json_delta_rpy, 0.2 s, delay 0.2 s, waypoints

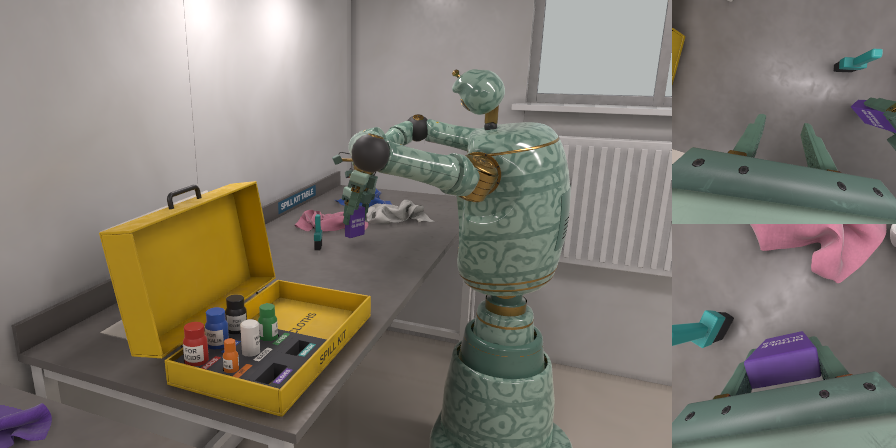R 527 -14 92, 20 -8 -98, -41 -91 -1, 68. L 442 199 195, 26 4 -96, 15 -99 0, 50. Base. Camera -222 1755 667, 40 -87 -30, -91 -42 -1

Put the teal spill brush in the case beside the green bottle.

{"right": {"position": {"x": -23.5, "y": -33.1, "z": 35.9}, "rotation": {"roll": 0.0, "pitch": 0.3, "yaw": 6.2}, "grip": 0.51}, "left": {"position": {"x": 37.2, "y": -31.5, "z": -4.2}, "rotation": {"roll": 0.0, "pitch": -0.5, "yaw": -0.6}}, "base": {"forward": 0.1, "left": -0.7, "turn_left": 0.0}}
